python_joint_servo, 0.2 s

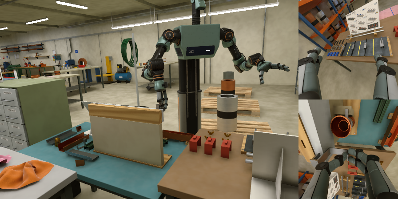R joints 18 34 91 37 -96 -145, 541 -422 312, 22 5 -97, -81 57 -15, 0, tips 0 -9 145, 12 8 147, -12 7 147. L joints -15 35 130 17 -42 76, 536 287 427, 91 -14 -39, -34 -79 -52, 126, tips 0 75 145, 12 -74 147, -12 -74 147. Torso joints 878. Base. Camera 1587 -688 614, -96 18 -23, 19 98 -6
right.servo_j([0.315, 0.597, 1.581, 0.646, -1.669, -2.523])
right.gripper.move(0.000)
right.move_thumb(0.000, -0.009, 0.145)
right.move_index(0.012, 0.008, 0.147)
right.move_middle(-0.012, 0.007, 0.147)
left.servo_j([-0.269, 0.620, 2.265, 0.288, -0.741, 1.327])
left.gripper.move(0.126)
left.move_thumb(0.000, 0.075, 0.145)
left.move_index(0.012, -0.074, 0.147)
left.move_middle(-0.012, -0.074, 0.147)
torso.move(0.878)
base.move(0.000, 0.000, 0.000)

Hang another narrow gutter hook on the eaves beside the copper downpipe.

right.servo_j([0.314, 0.592, 1.573, 0.636, -1.661, -2.529])
right.move_thumb(0.000, -0.002, 0.142)
right.move_index(0.012, 0.002, 0.145)
right.move_middle(-0.012, 0.003, 0.145)
left.servo_j([-0.266, 0.616, 2.263, 0.291, -0.742, 1.322])
